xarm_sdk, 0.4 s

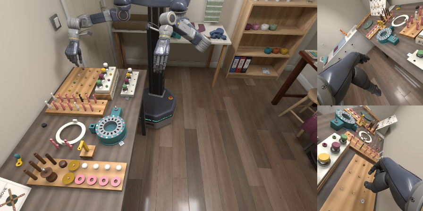R 563 -336 1012, 0 0 -100, 99 13 0, 14, tips 15 27 125, 15 67 126, 6 44 74, -10 40 66, -21 39 59. L 559 203 1097, 0 0 -100, -100 0 0, 96, tips 15 12 123, 21 -106 124, 4 -106 125, -13 -107 122, -28 -104 102. Base. Camera 1361 421 1629, -67 -18 -72, -27 96 1
right.set_servo_cartesian([563.1, -336.4, 1012.3, -179.9, 0.0, 97.5])
right.set_gripper_position(120)
right.move_thumb(15.0, 26.8, 124.6)
right.move_index(15.4, 66.7, 125.5)
right.move_middle(6.1, 43.9, 74.1)
right.move_ring(-9.7, 40.1, 65.7)
right.move_little(-21.5, 39.2, 59.5)
left.set_servo_cartesian([559.3, 203.4, 1097.4, 179.9, 0.0, -90.0])
left.set_gripper_position(850)
left.move_thumb(15.1, 12.0, 123.1)
left.move_index(21.1, -105.7, 124.2)
left.move_middle(4.0, -106.2, 125.3)
left.move_ring(-12.5, -106.9, 121.5)
left.move_little(-28.1, -104.4, 102.2)
base.move(0.0, 0.0, 0.0)

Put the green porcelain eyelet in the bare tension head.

right.set_servo_cartesian([601.3, -402.2, 965.6, -180.0, 0.1, 98.7])
right.set_gripper_position(116)
right.move_thumb(14.5, 26.3, 124.6)
right.move_index(15.2, 67.0, 125.5)
right.move_middle(5.8, 44.1, 73.6)
right.move_ring(-9.7, 40.2, 65.8)
right.move_little(-20.9, 39.4, 58.6)
left.set_servo_cartesian([559.4, 203.6, 1097.1, 179.9, 0.0, -90.0])
base.move(-0.1, 0.0, 0.0)
